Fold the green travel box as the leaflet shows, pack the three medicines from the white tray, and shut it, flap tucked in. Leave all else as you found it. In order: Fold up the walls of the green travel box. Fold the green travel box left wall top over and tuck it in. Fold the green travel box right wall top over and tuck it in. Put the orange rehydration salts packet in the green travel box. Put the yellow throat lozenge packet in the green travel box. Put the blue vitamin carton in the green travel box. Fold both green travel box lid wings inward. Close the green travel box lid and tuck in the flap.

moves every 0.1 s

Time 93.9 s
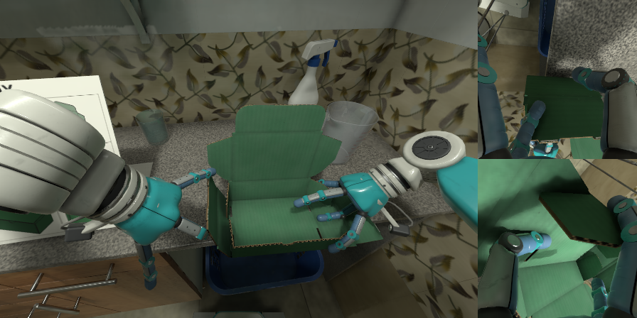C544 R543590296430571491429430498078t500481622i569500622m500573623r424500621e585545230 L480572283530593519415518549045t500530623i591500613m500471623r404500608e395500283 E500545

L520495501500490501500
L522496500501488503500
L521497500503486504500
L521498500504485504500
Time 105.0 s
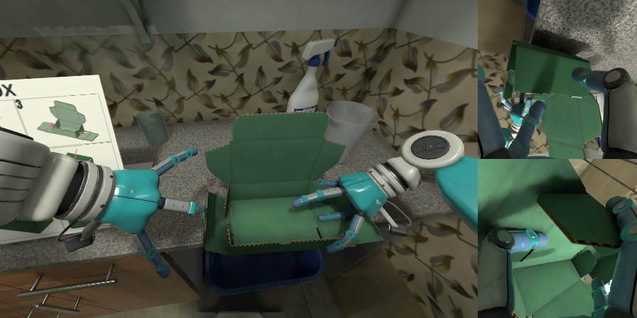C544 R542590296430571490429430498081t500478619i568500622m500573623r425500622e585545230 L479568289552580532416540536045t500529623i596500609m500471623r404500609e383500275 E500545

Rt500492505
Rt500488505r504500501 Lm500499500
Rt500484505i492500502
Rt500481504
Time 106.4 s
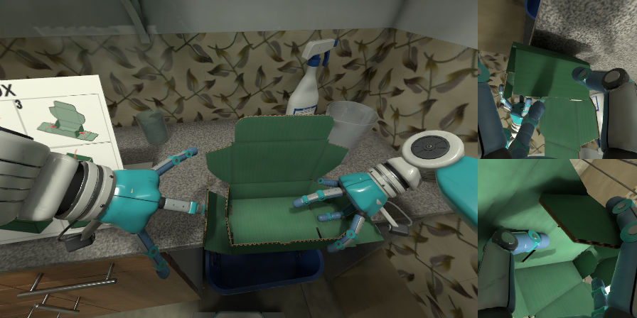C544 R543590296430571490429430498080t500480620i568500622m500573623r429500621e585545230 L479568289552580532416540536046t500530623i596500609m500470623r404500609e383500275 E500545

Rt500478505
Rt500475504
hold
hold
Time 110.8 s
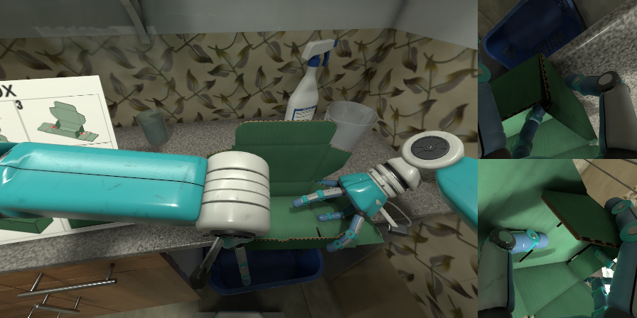C544 R542590296430571491429430498081t500478620i567500622m500573623r430500621e585545230 L498588290495596529404504473028t500520621i593500612m500479622r408500612e429526273 E500545

L501505501500499502500r500500499
L501505500500499502500i499500501
L501505500t500498500m500505499
L500503500500500501500t500496499i498500502m500506498
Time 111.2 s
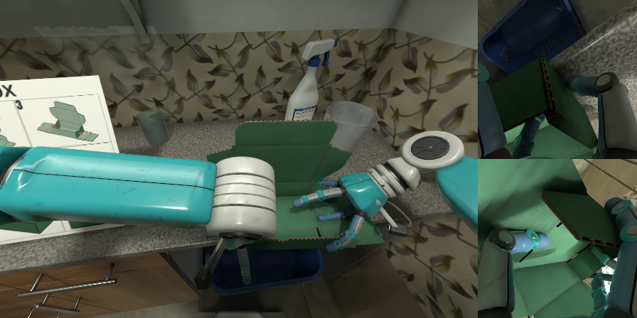C544 R542590296430571491429430498081t500478620i567500622m500573623r430500621e585545230 L499591290493596529404501472023t500519621i592500612m500483620r410500614e431526273 E500545

Lt500496499i498500502m500507498r498500498
Lt500495498i498500502m500508497
Lt500495498m500509497r498500498
Lt500494498i500500499m500509496r498500498
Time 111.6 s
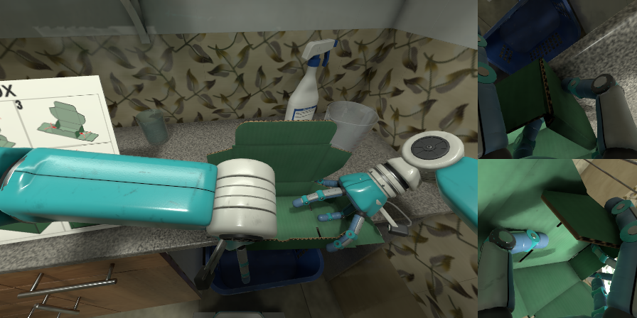C544 R543590296430571491429430498081t500478620i567500622m500573623r430500621e585545230 L498591290493595529404501472013t500514620i590500614m500488619r412500615e431526273 E500545

Lt500494498i500500499m500509496r498500499
L500498500500501498500t500493497i499500500m500509496r499500499
L500498500500501496500t500492496i499500501m500510495r501500500
L500498500500501494500t500491496i499500500m500510496r502500501
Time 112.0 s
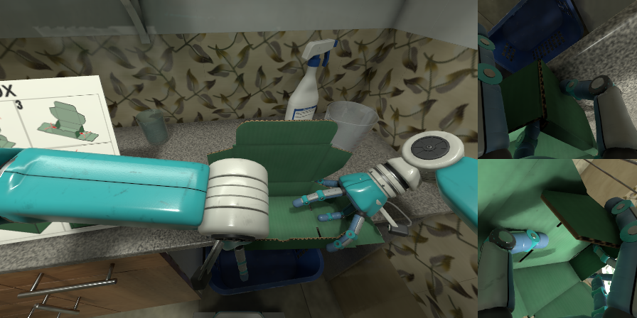C544 R543590296430571491429430498081t500478620i567500622m500573623r430500621e585545230 L498591290495596529404504473006t500512620i586500617m500492618r412500615e429526273 E500545

L499498500500502494500t500491496i499500500m500509496r505500503
L499499500500502494500m500509495r506500503
L499499501500502494500t500491496i495500503m500511494r506500503
L499499501501502494500i494500503m500512493r506500503
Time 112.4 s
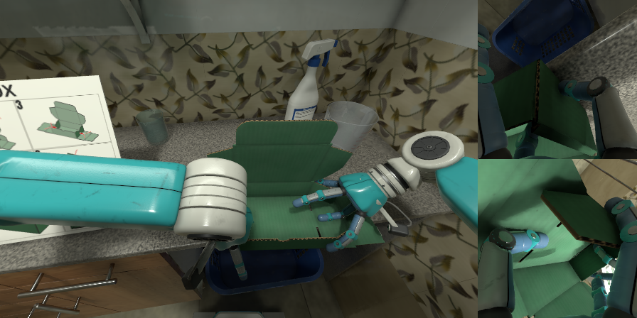C544 R543590296430571491429430498081t500478620i567500622m500573623r430500621e585545230 L498591290506596529404514476005t500510620i583500618m500492620r419500619e423527272 E500545

L498499501501502494500i494500503r505500503
L498499501500502493500t500491495i495500502m500513492
L498499501500502494500t500491495i496500502m500515491r504500502
L498498501500501496500
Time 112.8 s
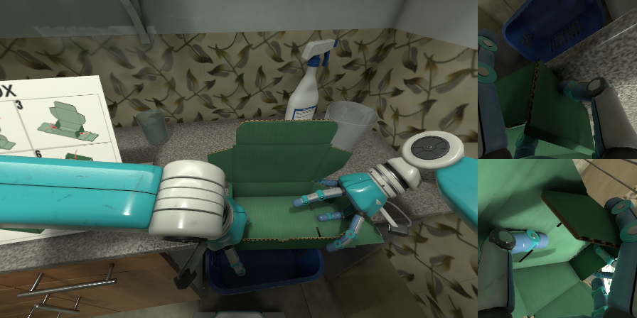C544 R543590297430571491429430498081t500478620i567500622m500573623r430500621e585545230 L497591290516594529405523479005t500509620i577500621m500491621r423500621e418527271 E500545

Lt500489493m500520486e496498502
Lt500486491m500524482
Lt500485490m500527479
Lt500484489m500527478r499500500
Lt500483488i501500500m500529476
Li502500499m500529475r498500499
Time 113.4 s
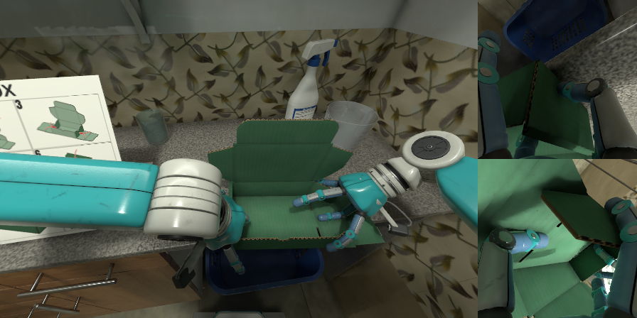C544 R542590297430571491429430498081t500478620i567500622m500573623r430500621e585545230 L497590290517594529405523479004t500508620i577500622m500491620r423500622e417526271 E500545

L500500500500500504500t500482487m500530474
L500500500500500508500m500531473
L501500501500500511500t500481486m500532471
L501500501499500512500
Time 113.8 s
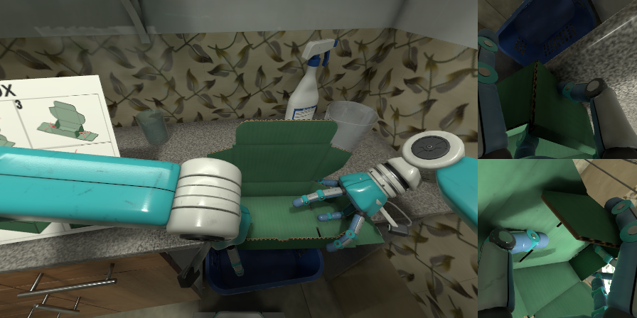C544 R542590297430571491429430498081t500478620i567500622m500573623r430500621e585545230 L497591290505596529403511480003t500508620i578500621m500492620r423500621e422526273 E500545

L501500501499499511500t500480484i499500500m500532469r501500500
L500500501499499511500t500479483i498500501m500533469
L500500501500500512500
L500501500500500512500
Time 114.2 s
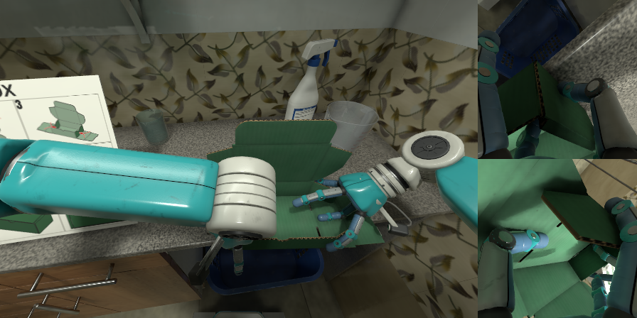C544 R542590297430571491429430498081t500478620i567500622m500573623r430500621e584545230 L497591290489595529402495479003t500509620i576500621m500492620r424500621e431525275 E500545

L500500500499500508500
L499500500499500504500t500478483m500532470r501500501
L499501500
hold
Lt500479484m500530473
Lt500490494m500516490r501500500
Lt500501500m500500501
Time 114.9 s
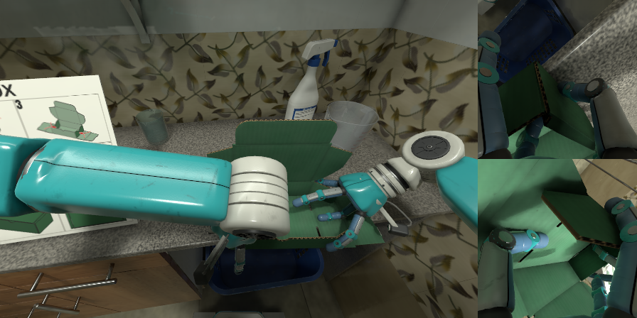C544 R542590297430571491429430498081t500478620i567500622m500573623r430500621e584545230 L497591290485595528403491478004t500509621i576500622m500492620r422500621e434524275 E500545

Lt500502500m500499500
Lt500503500m500497500
Lt500504500m500497499
Lt500506501i508500496m500494501r493500497
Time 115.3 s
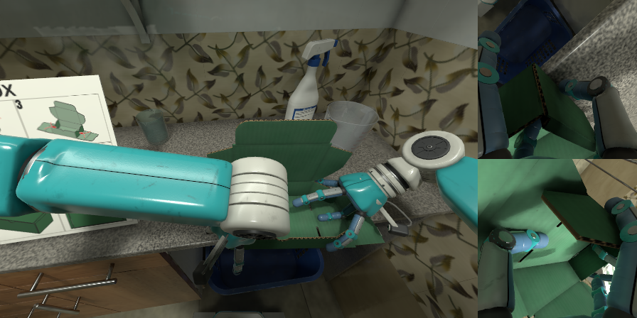C544 R542590297430571491429430498081t500478620i567500622m500573623r430500621e585545230 L497591290484595528403490478011t500512621i576500622m500488620r423500620e435524275 E500545

Lt500507502i512500493m500492502r488500494
Lt500506502m500491503r487500492
Li511500493m500492502r488500492
Lt500503501i510500492m500495502r491500492
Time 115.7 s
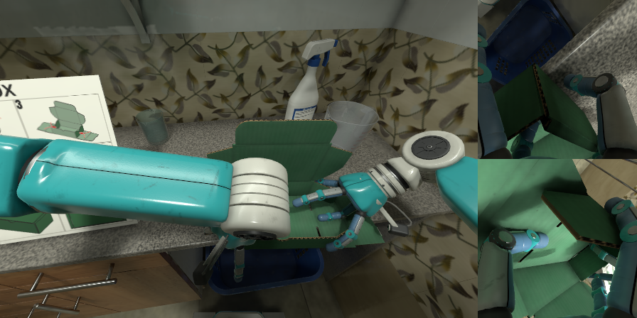C544 R542590297430571491429430498081t500478620i567500622m500573623r430500621e585545230 L497591290484595528403490479027t500519623i588500615m500478623r410500614e435524275 E500545

Li508500494m500497501r488500488
Li505500496r488500489
Lm500499501r490500490
Li501500499m500500501r497500497
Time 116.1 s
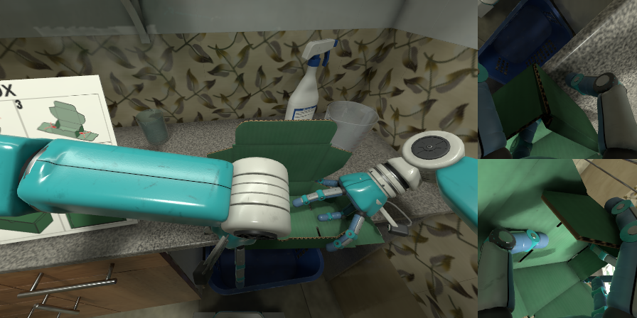C544 R542590297430571491429430498081t500478620i567500622m500573623r430500621e585545230 L497591290484595528403490479031t500521623i596500609m500476623r401500606e435524275 E500545

Lm500501501r501500501
Lm500502500r502500502
L500497500500500500500i502500498m500502500r502500502
L499487499501499497500m500502500r502500502
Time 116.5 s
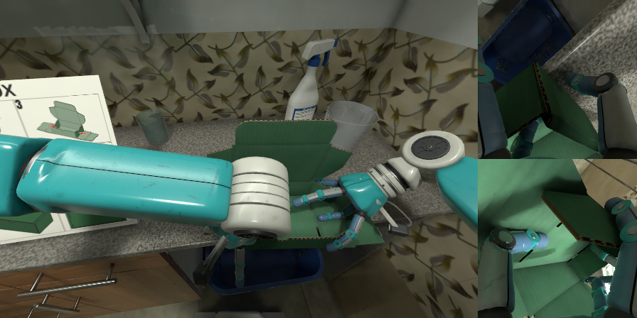C544 R542590297430571491429430498081t500478620i567500622m500573623r430500621e584545230 L497590290484595528403490479031t500521623i594500610m500476624r402500607e435524275 E500545

L498476498502498493500m500503499
L498472498502497492500m500504499
L498472498502497492500m500505499
L498473498502497492500m500506498
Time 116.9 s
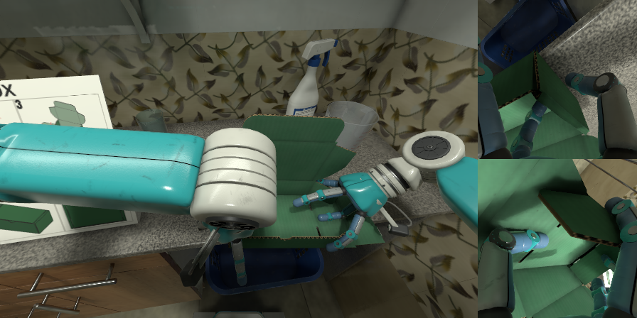C544 R543590296430571491429430498081t500478620i567500622m500573623r429500621e585545230 L497580289494595530403502475031t500521623i595500610m500476625r406500610e427523276 E500545

L499476498501498493500r498500498
L500486499m500503499
Lm500499500r498500498
hold
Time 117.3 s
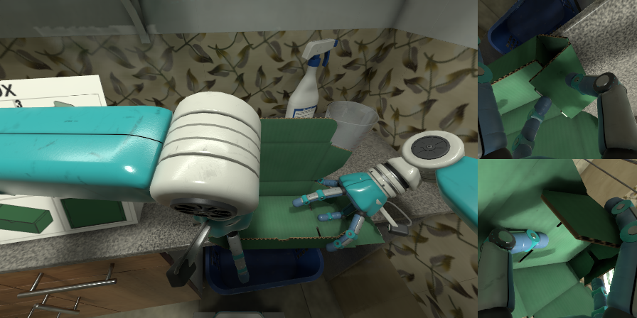C544 R542590297430571491429430498081t500478619i567500622m500573623r429500621e585545230 L496573288500595530404508473026t500521623i595500610m500481623r405500610e424522277 E500545

Lr497500497
hold
Lt500489500i496500503m500508501r500500499
Li487500509
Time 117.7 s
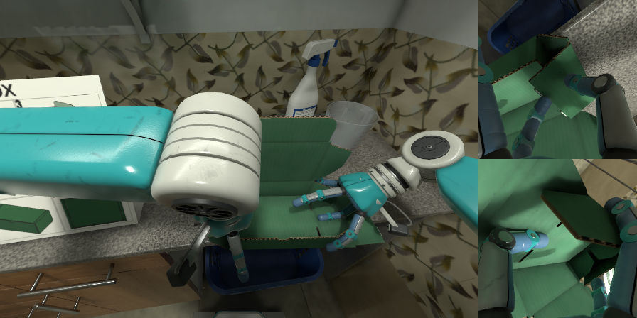C544 R542590297430571491429430498081t500478620i567500622m500573623r429500621e585545230 L496573288499595530404508473020t500516624i593500612m500482624r404500608e424522277 E500545

Li490500508
Li483500510m500508499r505500504
Li482500509m500504499r512500509
Li482500508r517500511
